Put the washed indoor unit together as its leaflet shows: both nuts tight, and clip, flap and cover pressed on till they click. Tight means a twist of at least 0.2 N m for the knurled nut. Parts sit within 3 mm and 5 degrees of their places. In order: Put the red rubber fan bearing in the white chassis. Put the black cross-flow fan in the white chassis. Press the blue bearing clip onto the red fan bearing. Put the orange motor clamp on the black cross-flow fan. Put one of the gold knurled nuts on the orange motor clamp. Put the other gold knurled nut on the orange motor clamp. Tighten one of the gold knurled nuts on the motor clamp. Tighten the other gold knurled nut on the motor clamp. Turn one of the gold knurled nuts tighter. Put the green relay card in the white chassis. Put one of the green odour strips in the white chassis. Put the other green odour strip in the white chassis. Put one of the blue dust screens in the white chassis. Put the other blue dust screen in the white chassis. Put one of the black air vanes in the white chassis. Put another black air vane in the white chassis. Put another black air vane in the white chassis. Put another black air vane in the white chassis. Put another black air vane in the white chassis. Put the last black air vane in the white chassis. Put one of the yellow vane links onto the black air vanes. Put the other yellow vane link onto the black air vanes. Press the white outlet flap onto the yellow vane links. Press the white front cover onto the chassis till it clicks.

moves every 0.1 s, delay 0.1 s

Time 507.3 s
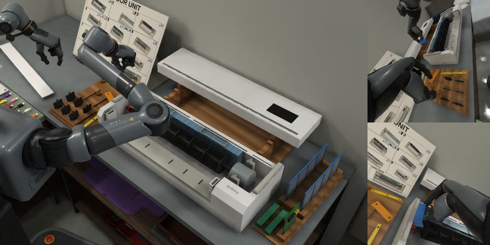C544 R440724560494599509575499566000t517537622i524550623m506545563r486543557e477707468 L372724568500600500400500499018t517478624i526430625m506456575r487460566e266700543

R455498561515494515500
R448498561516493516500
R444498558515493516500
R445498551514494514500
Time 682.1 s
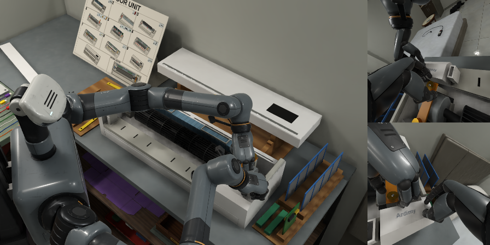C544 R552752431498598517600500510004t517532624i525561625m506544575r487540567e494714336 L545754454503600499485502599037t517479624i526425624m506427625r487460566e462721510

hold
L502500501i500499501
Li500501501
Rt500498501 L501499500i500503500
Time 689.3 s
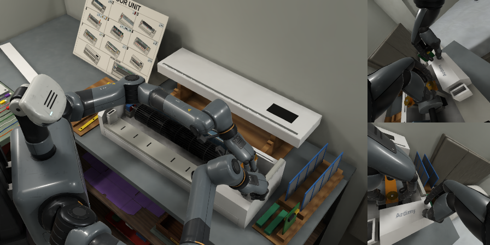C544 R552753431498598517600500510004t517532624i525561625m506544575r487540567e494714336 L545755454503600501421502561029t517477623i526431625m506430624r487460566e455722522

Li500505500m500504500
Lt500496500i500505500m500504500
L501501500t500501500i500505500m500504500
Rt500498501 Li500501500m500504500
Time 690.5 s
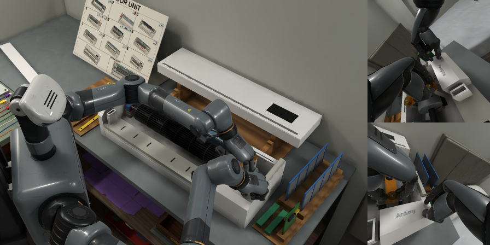C544 R552753431498598517600500510004t517532624i525561625m506544575r487540567e494714336 L545755454503600501421502561016t516471623i525439625m506439624r487460563e455722522

L501501500500526501500r500500497
L500501500500530501500i498519492
L499501499500530500500t501467486i498521491m500514493r500499497
L498500499500529500500t500463483i498524489m500515492
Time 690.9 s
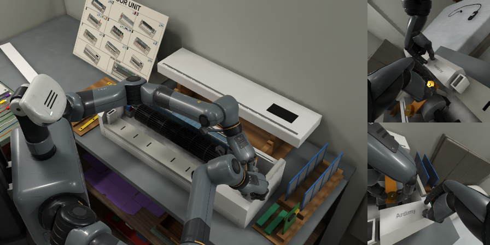C544 R552753431498598517600500510005t517531624i525561625m506544575r487540567e494714336 L545755454503600500447502585016t521471623i525437625m506440623r487460560e457722519

L498500499500525501500t499460480i498527488m500517491r500499498
L497500498500521501500i498528487r500499498
L496500498501514501500t495461480
L496500498501506501500t493462481i498529487m500515492r500499499
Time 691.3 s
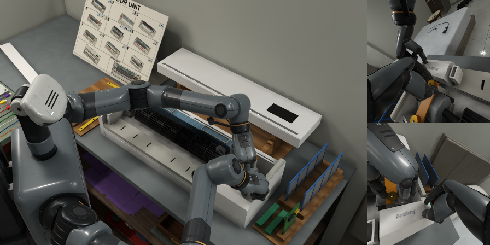C544 R553752431498598517600500510006t517530624i525561625m506544575r487540567e494714336 L546755454503600498480503598014t526469623i525436625m506442623r487458557e461721512

hold
Rt500500501 Lt491461480m500514492
Lt493467486i498523491m500511494
Rt500501500 Lt496487496i499509497m500504497
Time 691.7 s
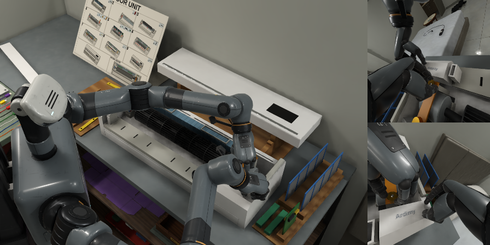C544 R553752431498598517600500510006t517530624i525561625m506544575r487540567e494714336 L546755454503600498483502599013t527469623i525436625m506443623r486457556e462720511

Lt501500500i500499500m500500499
Lt501501500i500499500m500499500
Lt500502500i500499500m500498500
Lt500502500i500498500m500498500
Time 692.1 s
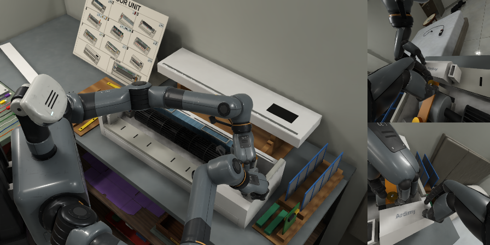C544 R552752431498598517600500510005t517531624i525561625m506544575r487540567e494714336 L546755454503600498484502599017t527471623i525434626m506441624r486457556e462720510

Lt499504500i501495500m500495500r500501501
Rt500499500 Lt495508500i501489499m500488499r500501505
Lt492506500i501489499m500487499
Lt492504500i501489499m500492500r500501505
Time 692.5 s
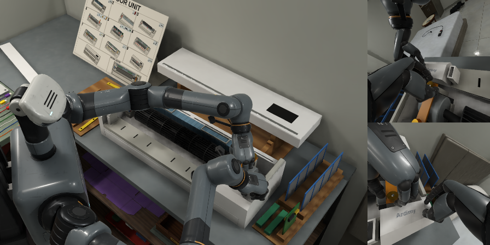C544 R552753431498598517600500510004t517532624i525561625m506544575r487540567e494714336 L544755454502600498485502599026t526475623i525433625m506434624r487458558e462720510

Lm500499501r500501505
Li500495500r500501505
Lt498500501i500499501
L502501501i500500501r500500502
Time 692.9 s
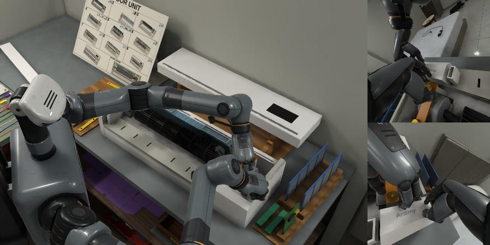C544 R552753431498598517600500510004t517532623i525561625m506544575r487540567e494714336 L544755454502600499485502599038t518479623i526423624m506427624r487460565e462720510

L502500501i500501501
Li500502501
R501506500t500499501 L502500500i500503500
R501500500 L502499500i500504500
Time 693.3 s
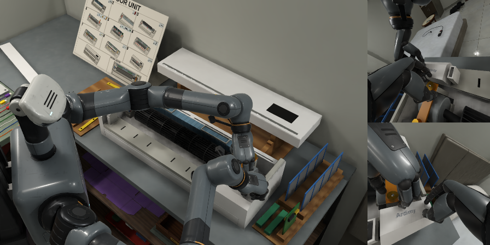C544 R552753431498598517600500510004t517532623i525561625m506544575r487540567e494714336 L544754454502600499485502599037t517479624i526423625m506427624r487460566e462720510

R502491499 L502498501
R509483495t500498500 L499487503500499500500e498491505
R515478490t500500499 L494474506500497500500i500501500
R519479487 L486466514500493500500
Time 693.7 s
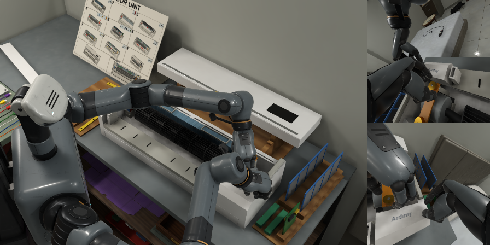C544 R555748430498598517600501510005t517531624i525561625m506544575r487540567e494713336 L545750455502600499484502599036t517479624i526427625m506427624r487459566e462718511

R519483487 L479464524500489500500
R513489492 L475464531500486500500
R506495498 L473467533500485500500
L470473535500484501500
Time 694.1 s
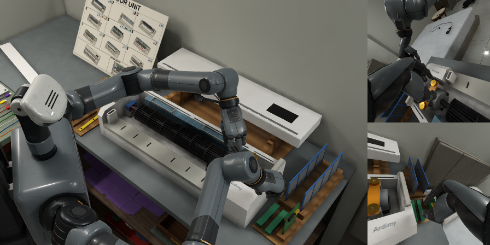C544 R562742425498598517600501510005t517531623i525561625m506544575r487540567e493710335 L536735466503600499466501594035t517479624i526427625m506427624r487459566e454714524

L468479538499483501500e461492536
L467488540499482500500e455493535
L466495541500482501500e451494531
R499500500 L466499541500482501500
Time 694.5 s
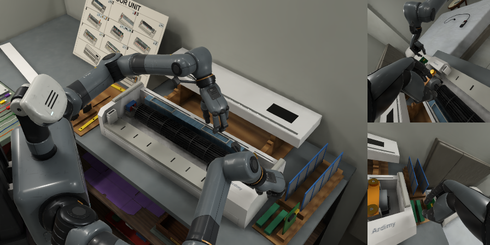C544 R562742425498598517600500510005t517531623i525561625m506544575r487540567e493710335 L522727483503600500443502582035t517479624i526427625m506427624r487459566e437711539

L467500540500481501500
L466501541500481501500
L467501540500482500500
L471501535500485501500
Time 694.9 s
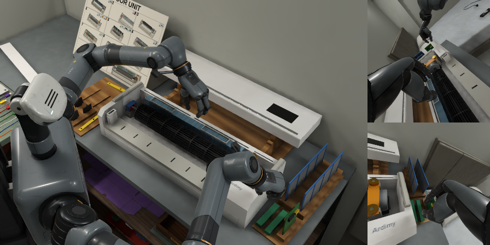C544 R562742425498598517600500510005t517531623i525561625m506544575r487540567e493710335 L507727501503600501422502562035t517479624i526427625m506427624r487459566e413708550

L476500528500488501500
L486500516500492501500
L495500506
hold
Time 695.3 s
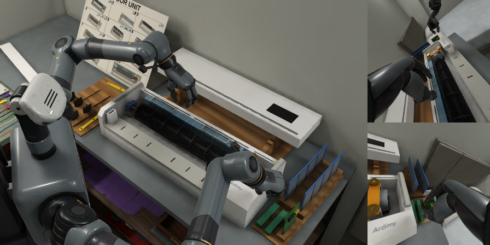C544 R562742425498598517600500510005t517531623i525561625m506544575r487540567e493710335 L498727511502600501413502549035t517479624i526427625m506427624r487459566e395701551

L501500501500500500500
R500500500
hold
hold
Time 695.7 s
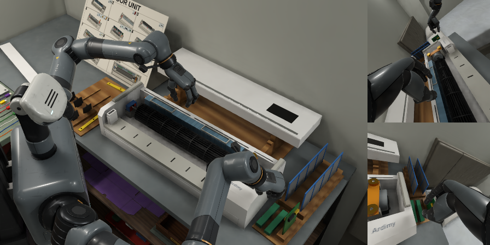C544 R562742425498598517600500510005t517531623i525561625m506544575r487540567e493710335 L498727511502600501413502549035t517479624i526427625m506427624r487459566e394701551

hold
L500500499
L499500499
hold
hold
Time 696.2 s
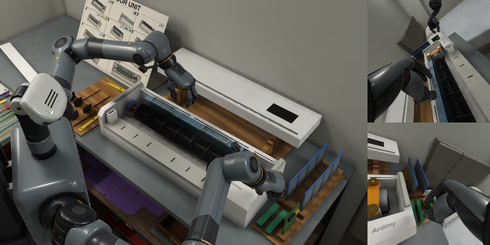C544 R562742425498598517600500510005t517531623i525561625m506544575r487540567e493710335 L498727511502600501413502549035t517479624i526427625m506427624r487459566e394701551

hold
Ri500502500
Rt499491502i501512502m500501509
Rt499476503i502527503m500509530
Rt500463500i504538499m500537545
Rt501465497i503530497m500559538
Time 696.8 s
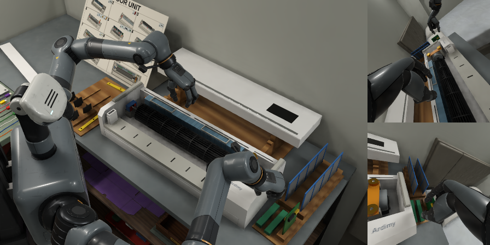C544 R562742425498598517600500510021t516522625i526574628m506544587r487540567e493710335 L498727511502600501413502549035t517479624i526427625m506427624r487459566e394701551

Ri502519496m500547519
Rm500527502
Rm500512500
Rm500507500
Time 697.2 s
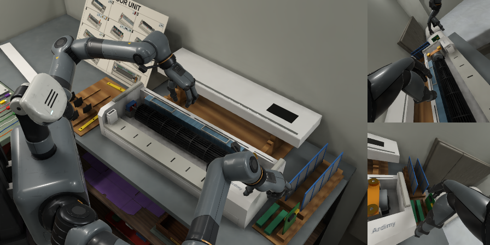C544 R562742425498598517600500510096t517489622i529605624m506600625r487540567e493710335 L498727511502600501413502549035t517479624i526427625m506427624r487459566e394701551

hold
Rm500501500
R502500499500502500500t500512502i499495501m500495500
R506501499498506500500t500517502i499489501m500489500
R510503498497511499500t500516501i499490500m500488500
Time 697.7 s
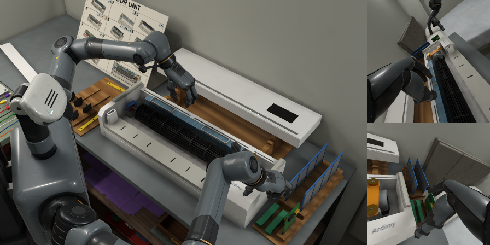C544 R562742425498598517600500509096t517490623i529603625m506606625r487540567e493710335 L498727511502600501413502549035t517479624i526427625m506427624r487459566e394701551

R514503498496514498500t500511500i499493499m500488500
R516503497495516498500t500511500i499493499m500488500
R517504497495517499500t500513500i499490500m500488500
R517504497495517499500t500515500i499489500m500488500
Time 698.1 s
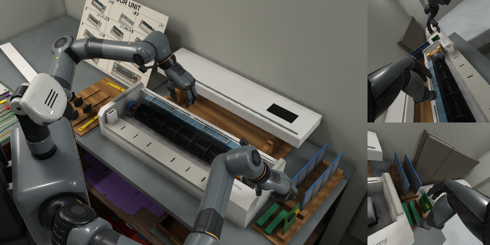C544 R568743424503599512599499488066t517508624i528590625m506590625r487540567e497711342 L498727511502600501413502549035t517479624i526427625m506427624r487459566e394701551

R517504497495517498500i499489500m500488500
R517504497495517498500t500509500i499489500m500488500
R516504497495517499500t500501500i499488500m500489500
R516504497495517499500t500502500i499494500m500495500
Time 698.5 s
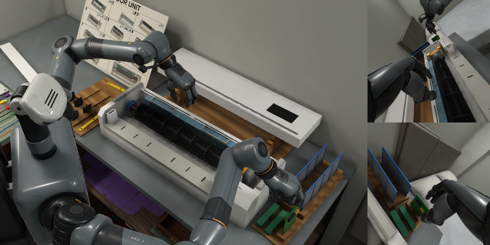C544 R576745422506600503593496463036t517523624i526576625m506575625r487540567e502712352 L498727511502600501413502549035t517479624i526427625m506427624r487459566e394701551

R517504497494517498500t500499500i500498500m500499500
R515506498495515498500t500510498i500495499m500496499r500500499
R511509498496511498500t500502500i500497500m500498500r500499500e504499520
R507509498498507499500t500506499i500495499m500496499r500500499 Le499498499
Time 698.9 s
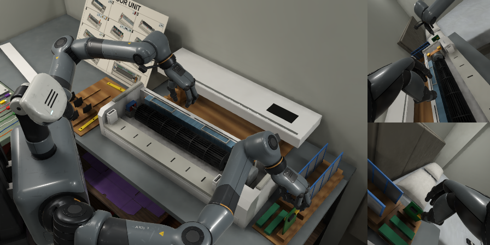C544 R583747420507600494581491442028t517525624i526569625m506569625r487540567e505713365 L498727511502600501413502549035t517479624i526427625m506427624r487459566e394701551

R503506499t500498500i500501500m500500501r500500501
Ri500501500m500501500
Rm500501500 L499500500
hold
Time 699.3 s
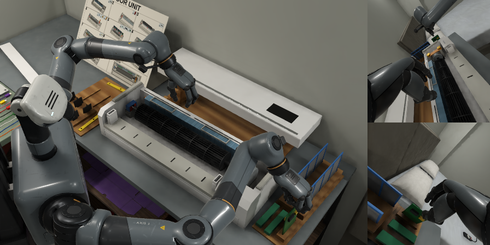C544 R585750420507599492577489437023t517528623i525567624m506567625r487540567e505713368 L498727511502600501413501549035t517479624i526427625m506427624r487459566e394700550

hold
hold
R500506500
R500512500
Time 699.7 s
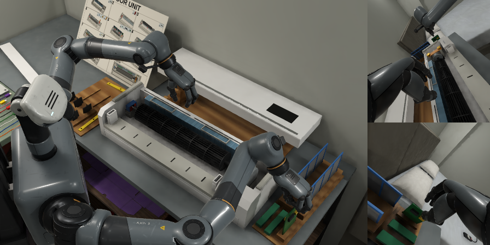C544 R585750420507599492577489437024t517527623i525567625m506567624r487540567e505713368 L498727511502600501413502549035t517479624i526427625m506427624r487459566e394700550

R501513500
R501511500
R500510500500501500500
R499509499
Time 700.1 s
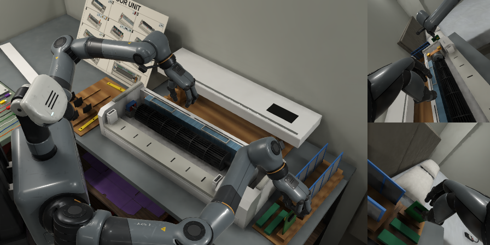C544 R585756420507599492577489437024t517527623i525567625m506567624r487540567e505715368 L498727511502600501413502549035t517479624i526427625m506427624r487459566e394700550

R499507500
R500504500
hold
hold
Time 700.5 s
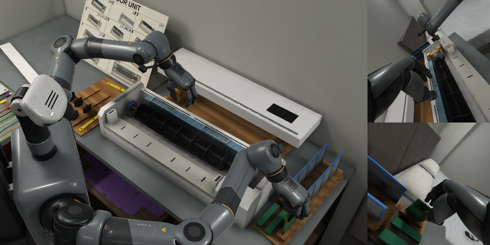C544 R585758420507599492576489436024t517527623i525567625m506567624r487540567e505717368 L498727511502600501413502549035t517479624i526427625m506427624r487459566e394700550

hold
Rt500504500i500495500m500495500
hold
Ri500495500m500495500
Rt500503501i500495500m500495500
Ri500495500m500495500
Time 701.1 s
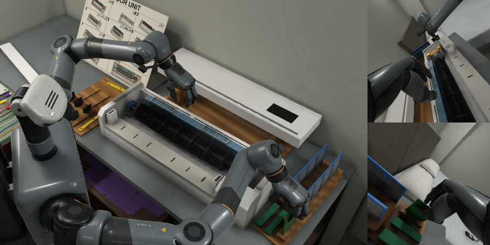C544 R585758420507599492576489436016t517530623i525563625m506562624r487540567e505717368 L498727511502600501413502549035t517479624i526427625m506427624r487459566e394700550

Rt500503500i499495500m500495500
Rt500505500i499494500m500495500
Rt500506500i499494500m500495500
Ri499495500m500495500
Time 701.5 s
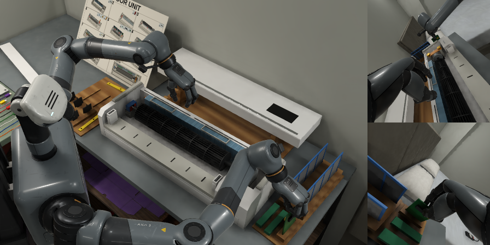C544 R585758420507599492576489436007t517534624i524557625m506556625r487540567e505717368 L498727511502600501413502549035t517479624i526427625m506427624r487459566e394700550

Rt500505500
R500495500t500504498i500497498m500499499r500500499
R499487500t501510496i500494497m500497497r500500497
R499480501t502516494i499491496m500494496
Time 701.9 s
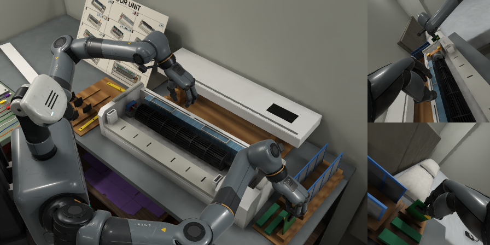C544 R585758420507599492576489436000t517537624i524553625m506553625r487540567e505716368 L498727511502600501413502549035t517479624i526427625m506427624r487459566e394700550

R499478501r500500497
R499482500r500500497
R499490500r500500497
R500497500r500500497
